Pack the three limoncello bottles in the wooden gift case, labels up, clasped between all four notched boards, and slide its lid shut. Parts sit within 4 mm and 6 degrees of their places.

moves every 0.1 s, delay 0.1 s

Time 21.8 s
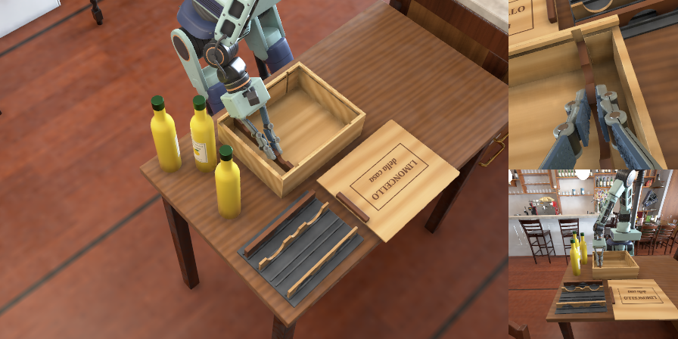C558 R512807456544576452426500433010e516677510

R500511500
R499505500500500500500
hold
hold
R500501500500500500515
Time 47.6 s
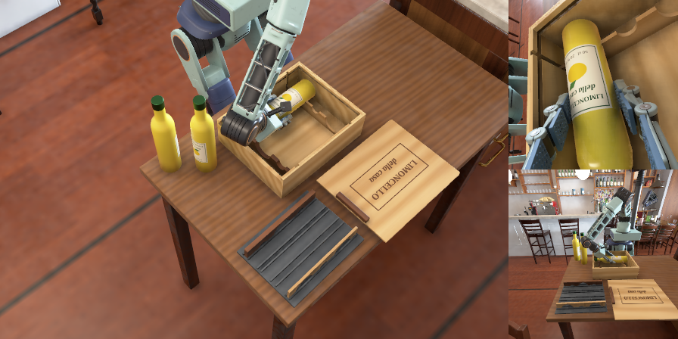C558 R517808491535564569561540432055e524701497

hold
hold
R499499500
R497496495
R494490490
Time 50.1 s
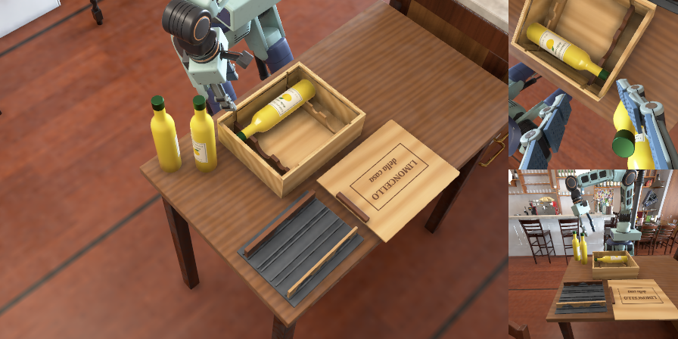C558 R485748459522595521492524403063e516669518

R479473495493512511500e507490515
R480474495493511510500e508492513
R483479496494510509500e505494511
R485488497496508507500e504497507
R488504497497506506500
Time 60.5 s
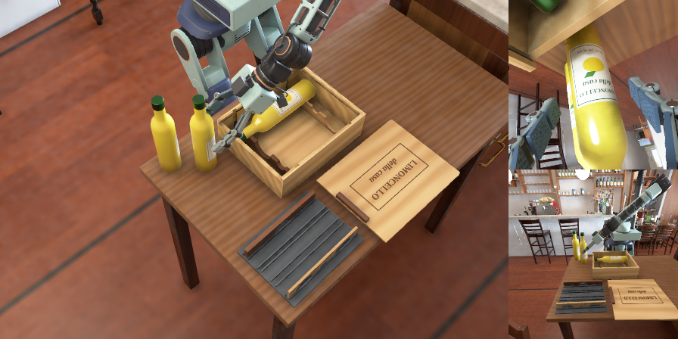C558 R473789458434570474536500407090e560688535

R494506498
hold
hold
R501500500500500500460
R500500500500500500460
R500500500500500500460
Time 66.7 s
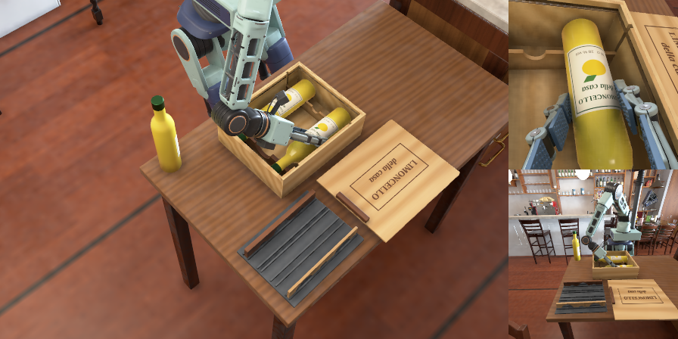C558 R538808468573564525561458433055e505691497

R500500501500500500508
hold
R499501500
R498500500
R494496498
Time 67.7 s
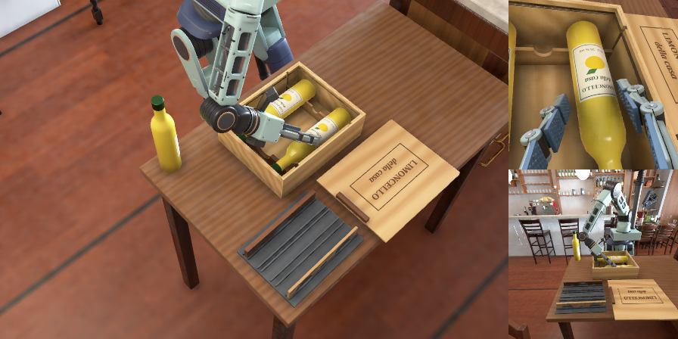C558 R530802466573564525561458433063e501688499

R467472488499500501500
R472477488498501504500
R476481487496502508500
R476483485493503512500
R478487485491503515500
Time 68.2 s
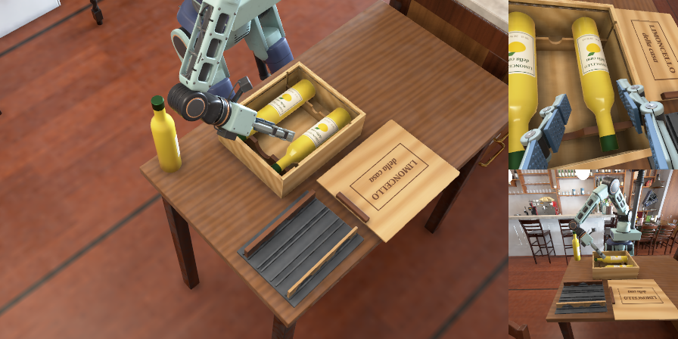C558 R513788459568570521562459433063e496682503

R479490483491504516500
R480492481491504516500e516485515
R480494479491504516500
R480494480491504516500
R478494482491504516500
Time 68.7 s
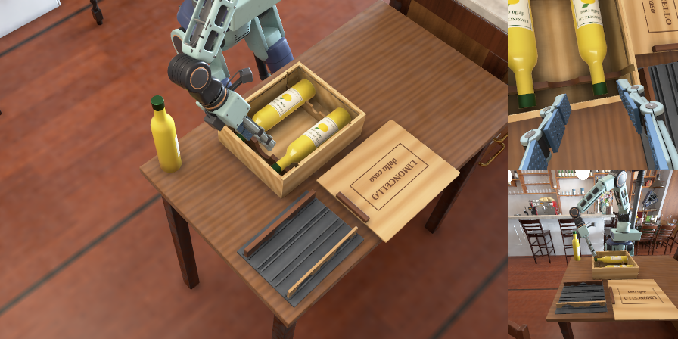C558 R501782449546589504568467435063e503672512

R476493487491504516500
R474493493491504516500
R473492499491504516500
R473491505491504516500
R476492511491503516500
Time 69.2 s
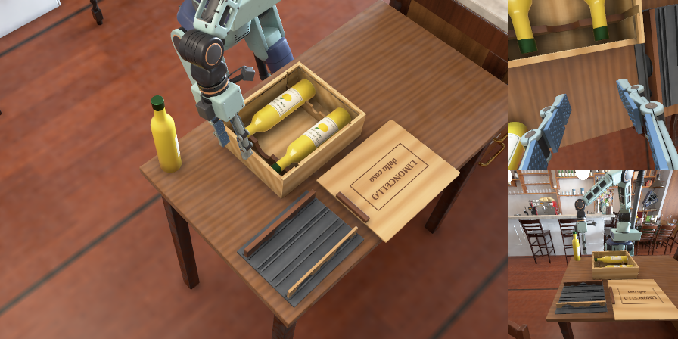C558 R487778443518597485572477434063e509665521

R478493516491504516500
R480493520491504516500
R482493522491504517500
R484494524491504517500
R486496524492504516500
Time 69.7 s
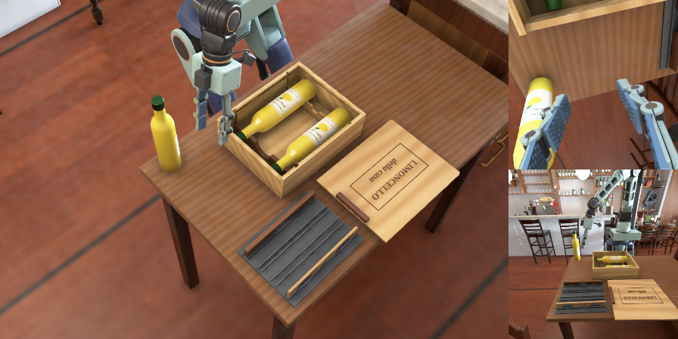C558 R475774453484593466573487432063e517655542

R487497525492504516500
R487497524492504516500
R485500522491504516500
R482503518492504515500
R479509511493504513500
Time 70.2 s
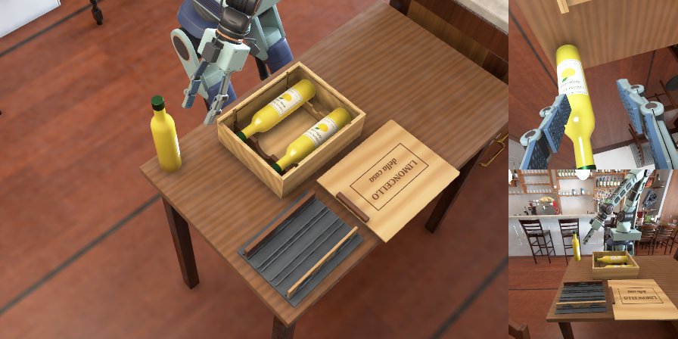C558 R468773465459579454571495429063e532657551

R479515502495503510500
R482516497497502506500
R488512495499501503500
R495506497
hold
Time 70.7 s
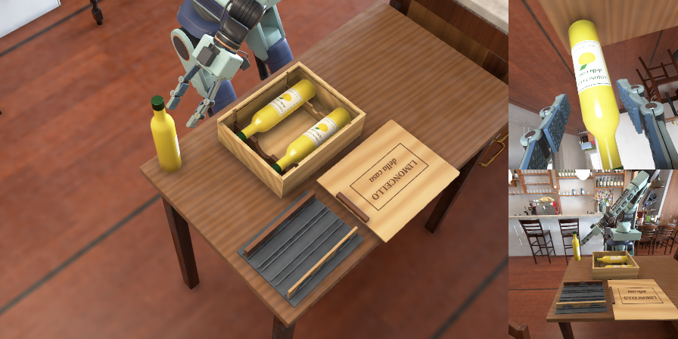C558 R458779466445567450568500426063e541667540

R500500500
hold
R499501499500500500527
R497504497
R493509493
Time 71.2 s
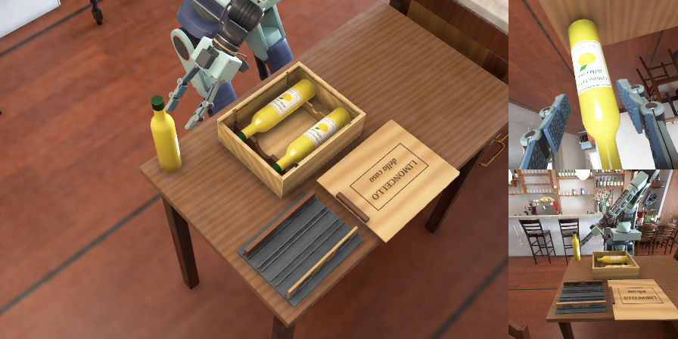C558 R458780466445567450568500426066e541667539

R488515489500499500500
R485519487
R485518487500499499500
R488515489
R491511492
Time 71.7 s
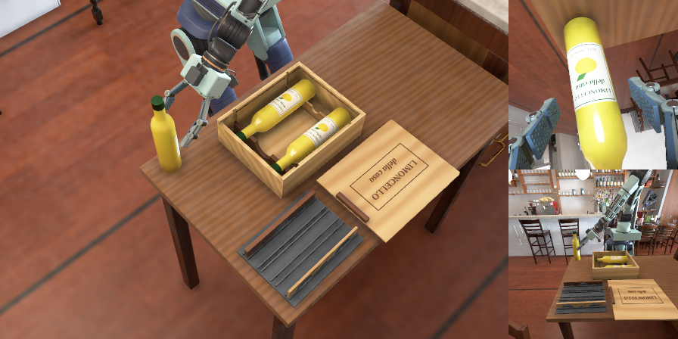C558 R451788460446567449568500427090e533671526

R494509495
R496505497
R499501499
hold
hold
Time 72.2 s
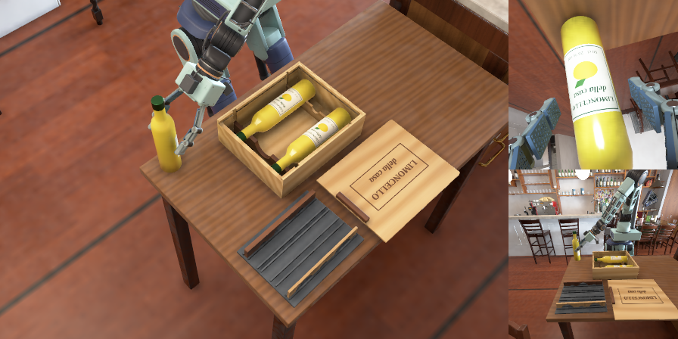C558 R448791457446567449569500427090e530673520

R500500500500500500460
R500500500500500500460
R500500500500500500460
R500500500500500500460
R500500500500500500460
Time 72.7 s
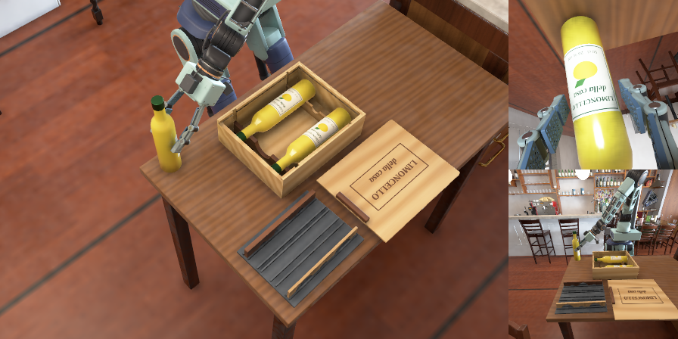C558 R448791458446567449569500427060e530673521

R500500500500500500460
R500500500500500500490
R500500500500500500490
R500499500500500500490
R500493500
R500485500
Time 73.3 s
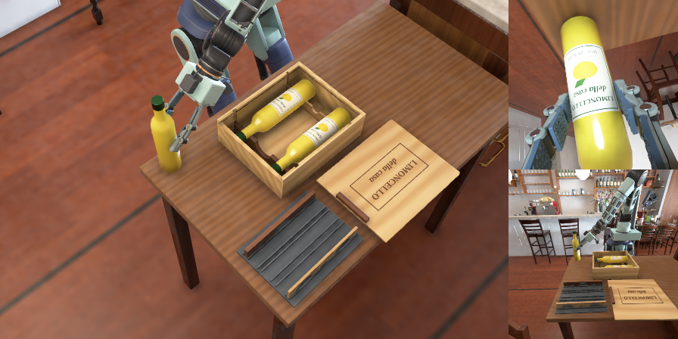C558 R448791458446567449569500427055e530672521

R500474499500499502500
R503467501502497503500
R506468501505494506500
R507473502507491509500
R509479501509489510500
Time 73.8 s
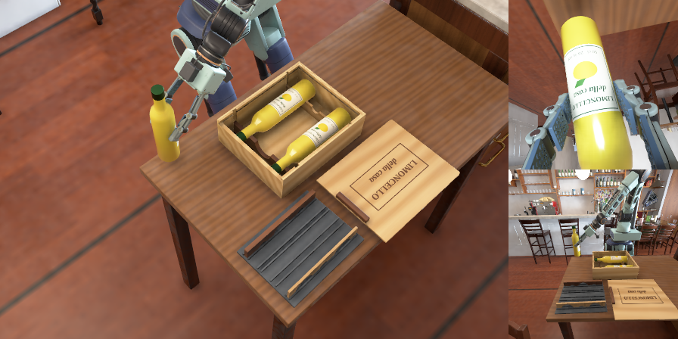C558 R449779458446568450572507431055e532667531

R511483502510488510500
R513487503509489510500
R514490504510489511500
R515492503510488511500
R516494503510488510500
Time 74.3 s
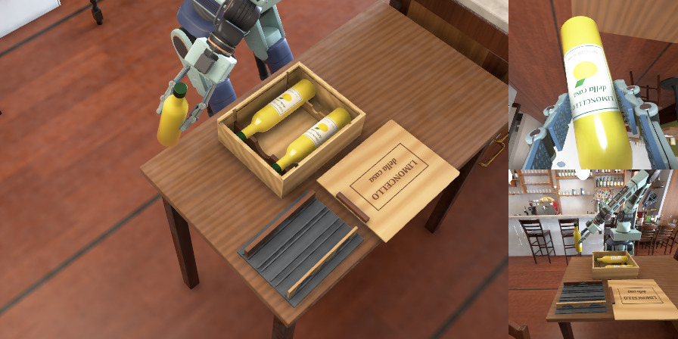C558 R456771459444567452581533451055e543668541

R517497504510489510500
R517497504510489510500
R517497504510489510500
R516497504511489510500
R516497504511489510500
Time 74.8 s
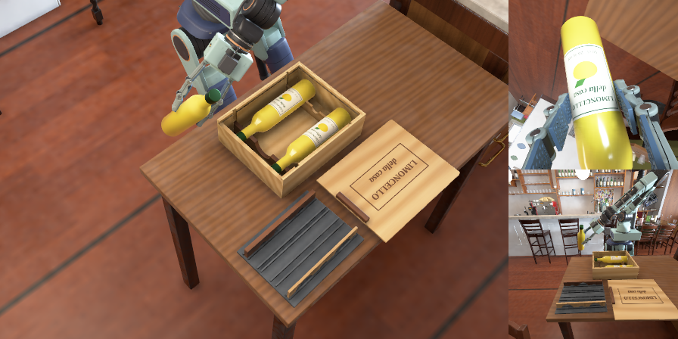C558 R464770461442566453580556479055e552672548

R516497504510489510500
R516497504510489510500
R517497505510489510500
R517497504510488510500
R517497504511488510500
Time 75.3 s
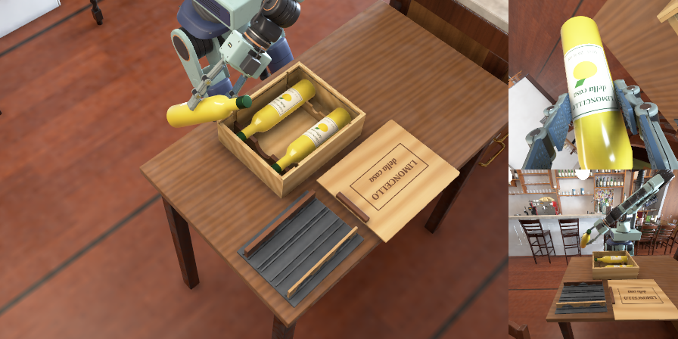C558 R473769463439564453569572508055e559675555

R516497504511489510500
R516497504510489510500
R516497504510489510500
R517496504510489510500
R517497504510489510500
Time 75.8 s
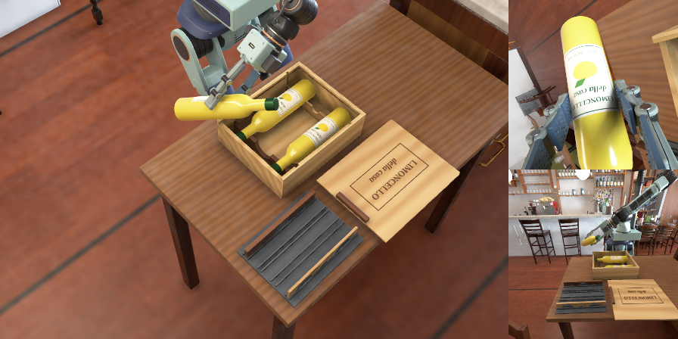C558 R482768465437562453549578538055e562677563

R517497504511489510500
R516497504511489510500
R516497504510488510500
R516497505510489509500
R517497505511489510500
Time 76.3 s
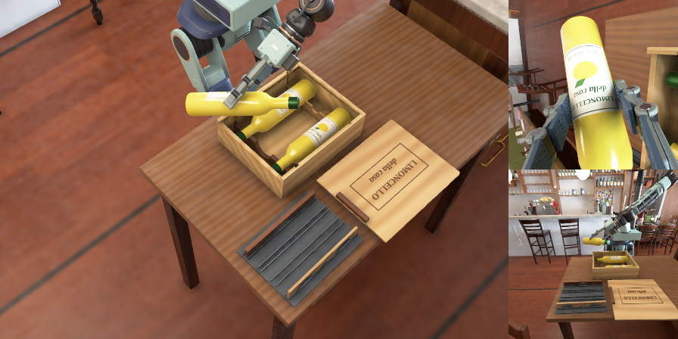C558 R491768467436560451523575562055e563677569

R517497504511489510500
R517497503510489510500
R516497504510489510500
R516497504510489510500
R517497504511489510500
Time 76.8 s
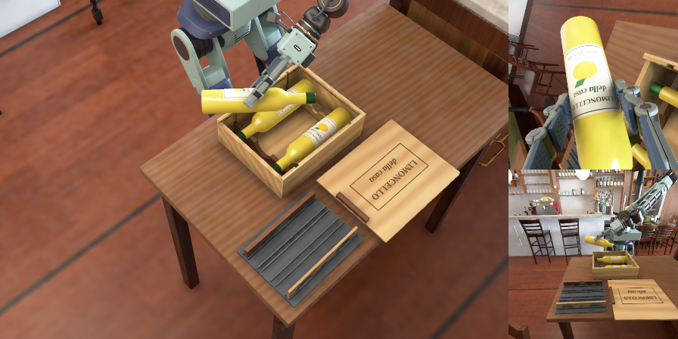C558 R501767469435557450492560579055e561675575

R517497504511489510500e497497506
R516497504510488510500
R516497505510489510500
R516498504510489510500
R516500503510489510500
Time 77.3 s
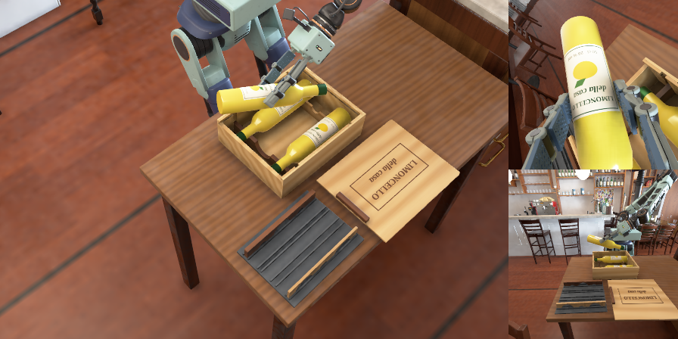C558 R510766471436556447464539585055e559672577

R516503504511489510500
R515505504511489510500
R512509503510489510500
R511514503510490509500
R509518503509491508500
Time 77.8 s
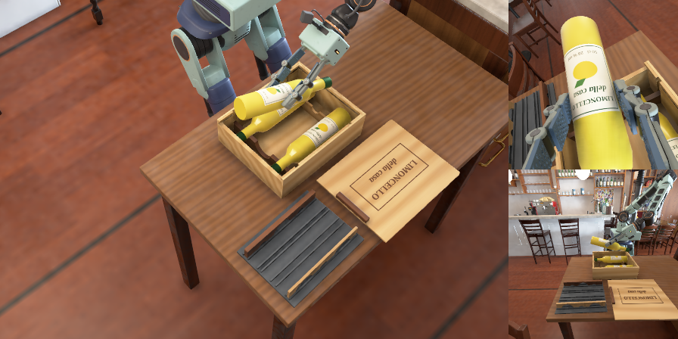C558 R518769473437555445443515581055e559672577

R506519502507493507500
R503517501504495505500
R502514501
R500507501
R499500501500500500500
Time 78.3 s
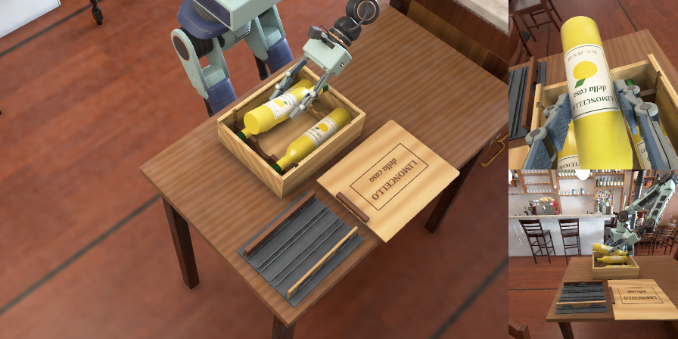C558 R521780473438554444433500574055e564678574

hold
hold
hold
hold
R501506500499500501500
R501516500
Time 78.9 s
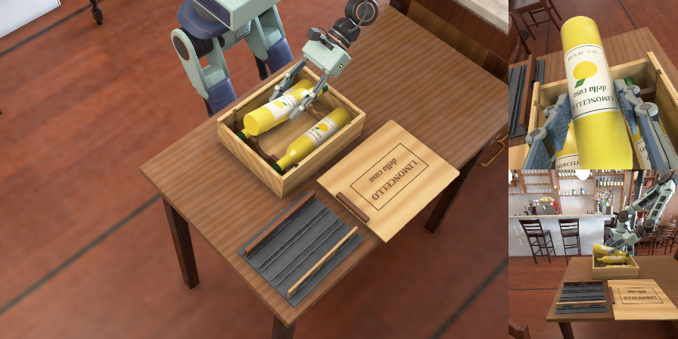C558 R520780473438555444433500574055e564678574

R501526500498500500500
R501531501
R500527502
R500519501
R500512501
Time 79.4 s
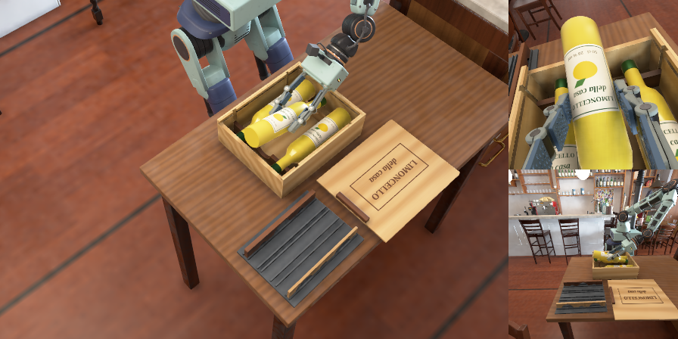C558 R521795473438554443433501574055e574693571

R501508501
hold
R500500501
hold
hold
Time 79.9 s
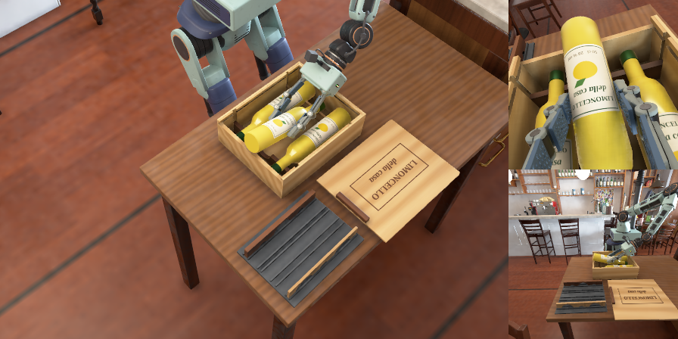C558 R521799473438554443433501574055e575696571

R500500500500500500511
hold
hold
hold
R500500500501500499500
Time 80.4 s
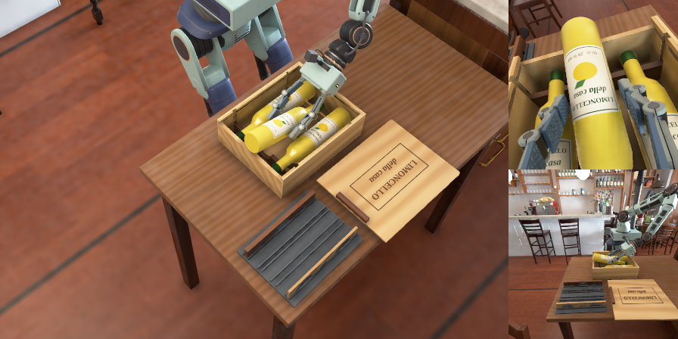C558 R521799473438554443432501574066e575696571

R499500499502500498500
R497499497503500496500
R495499495506500494500
R493498495509500492500
R492498494510500489500
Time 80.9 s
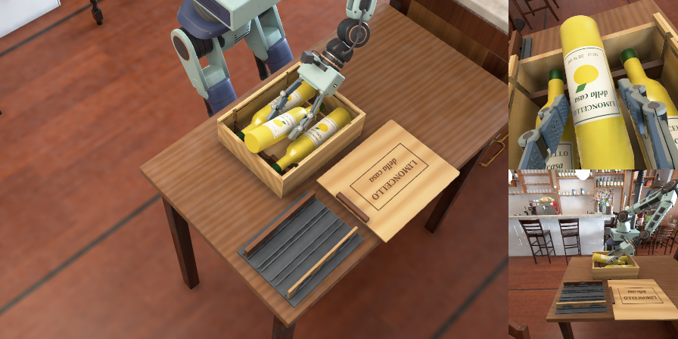C558 R520799472441560446432501574066e572690566

R492498493511501488500
R492497492512500488500
R492497492512500487500
R491497492511500487500
R491497492511500488500
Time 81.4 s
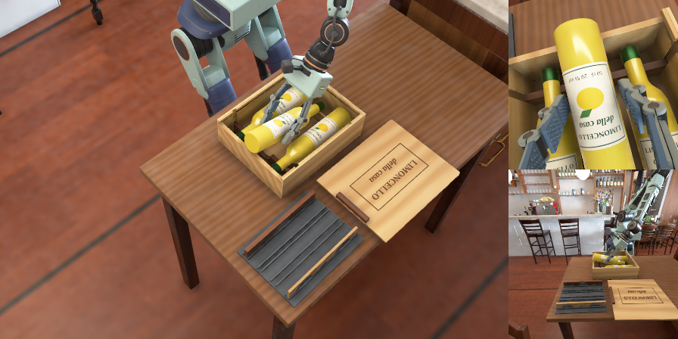C558 R515797468459583463433500574066e542666543

R493497493510500489500
R494497494509500490500
R495498496507500493500
R497498497504500495500
hold
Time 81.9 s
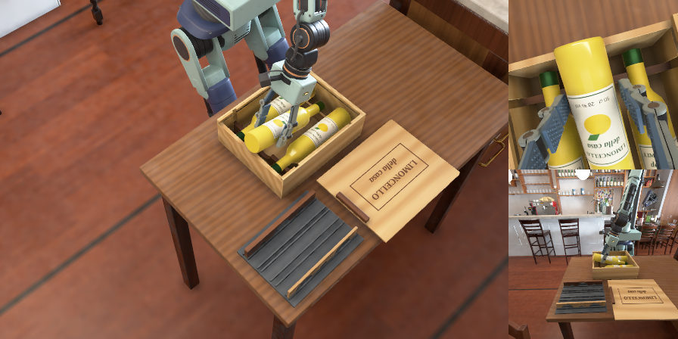C558 R511796465473593476433499574066e523661534

hold
hold
R500501500500500500460
R500500500500500500460
R500500500500500500460
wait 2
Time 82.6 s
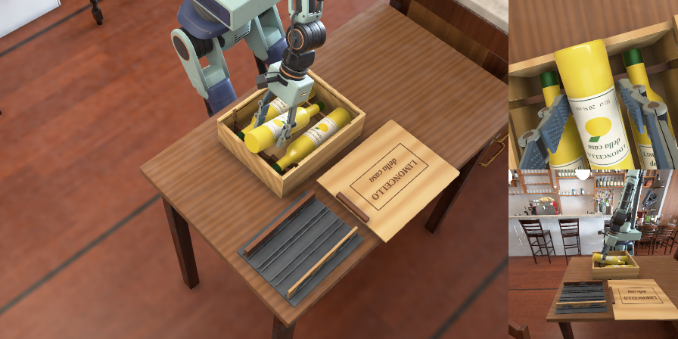C558 R511796464475594478433500574066e521660533

hold
R500500500500500500460
R500500500500500500490
R500500500500500500490
R500500500500500500490
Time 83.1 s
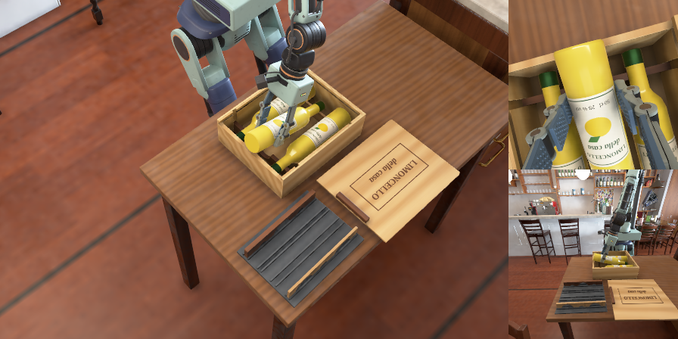C558 R511796464475594478433500574055e521660533

R500498500
R501495500501500498500
R501491500502501497500
R501489500502501497500
R501490500502501497500
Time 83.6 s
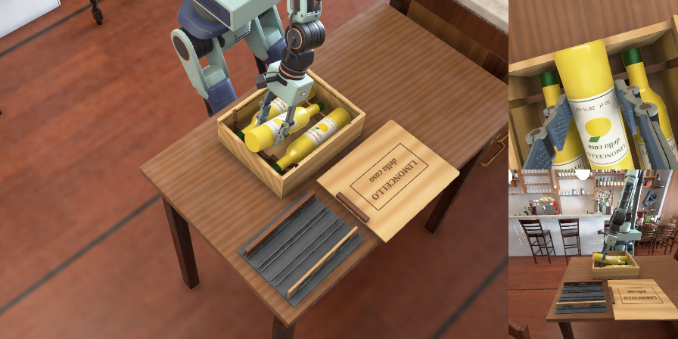C558 R511795465476595479433500574055e519659533

R502493501
R503496502
R505496504
R506498505
R506500505
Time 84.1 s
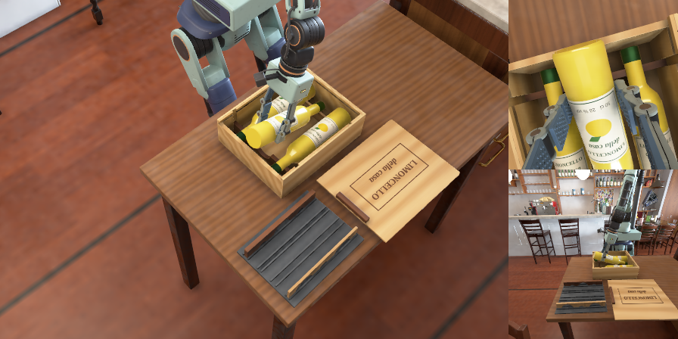C558 R512793465477595480433500574055e517658535

hold
hold
hold
R504501504502500498500
R506502505503500496500
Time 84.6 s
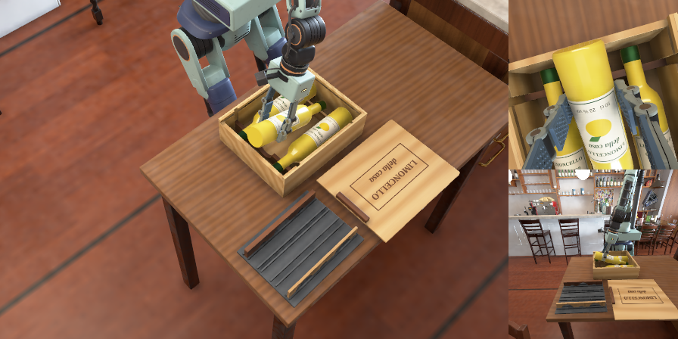C558 R512793466478596481433500574054e517658534

R507503506505500494500
R503501503505500494500
R501500501
R501499501502501497500
hold
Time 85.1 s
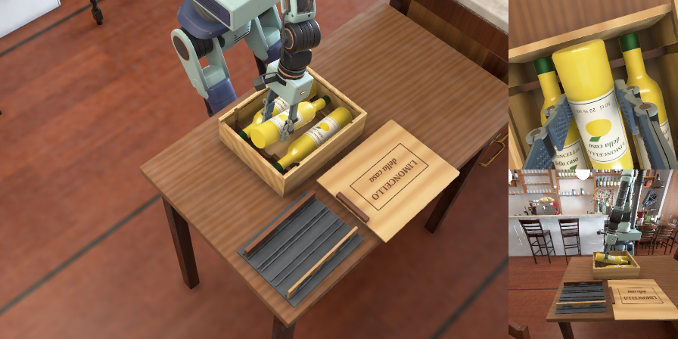C558 R514795467485598486433500574054e513659532

hold
R499502500
R498507500501499498500
R498513499504499495500
R498516499506500493500
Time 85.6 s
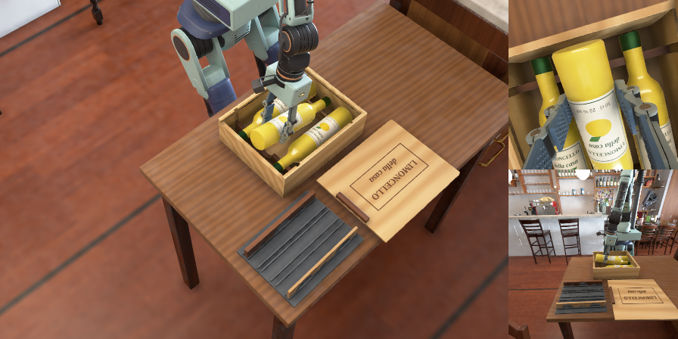C558 R514798467487598488433500574054e511661528

R497515498507500492500
R498512498507500492500
R498510498506500493500
R499508499505500494500
R499505500503500495500
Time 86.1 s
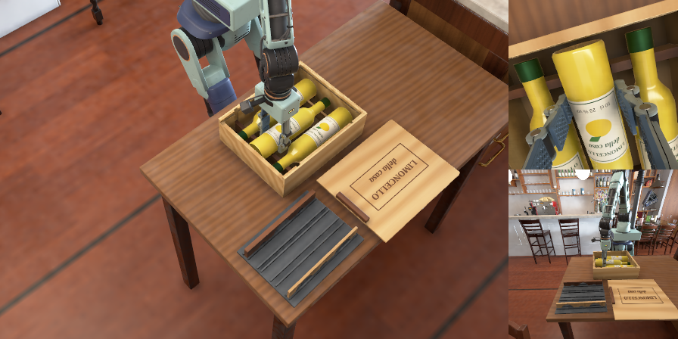C558 R513806466499600499433500574054e503666518

R499503500502500496500
R500500500
hold
hold
R500499500502500500500
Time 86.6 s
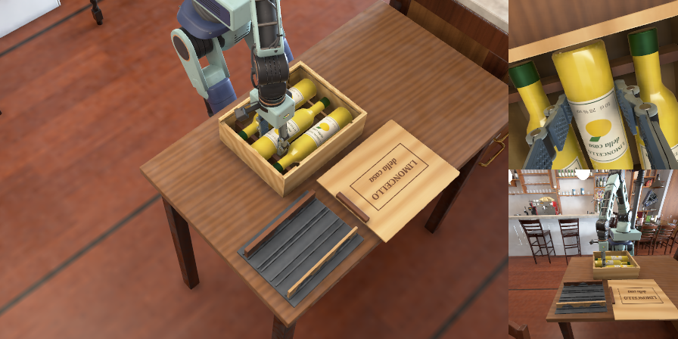C558 R513808466504600502433501574054e499668516

R500498500
R500498500502500500500
R500498500502500500500
R500499500502500500500
R500500500
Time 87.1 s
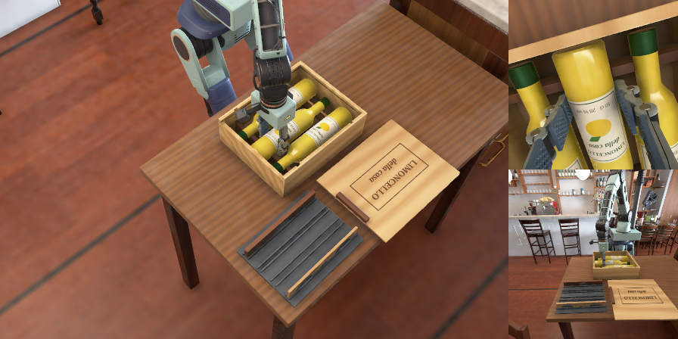C558 R513808466502600505433498574054e500668515

hold
hold
R500503500500500500510
R500503500500500500507
hold
hold
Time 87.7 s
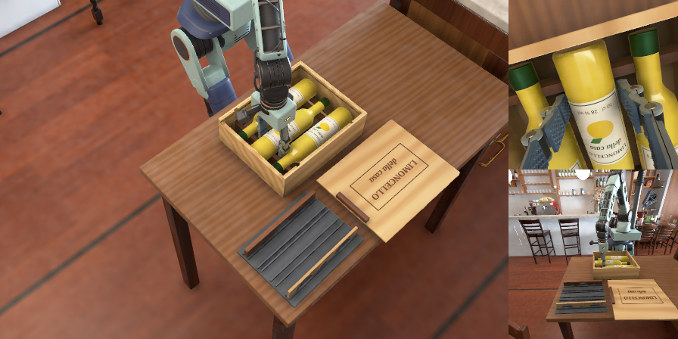C558 R513809466502600505433498574062e500669514

R500496500
R499490499
R498481499
R498473499e500488515
R498465498e500485519
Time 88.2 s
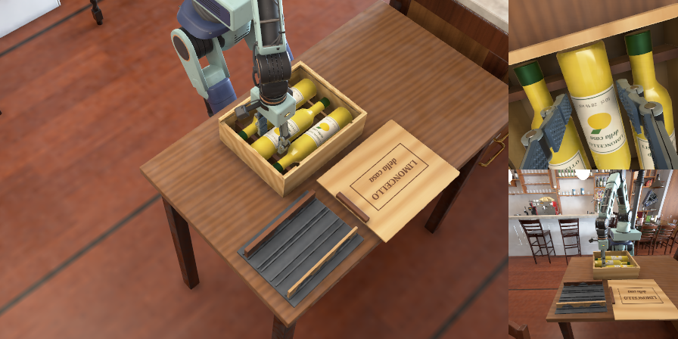C558 R512801465502600505433498574062e500665519

R498458496e498483522
R497456494500500501500
R499460491498500502500
R502467484496500504500
R504476478495499506500
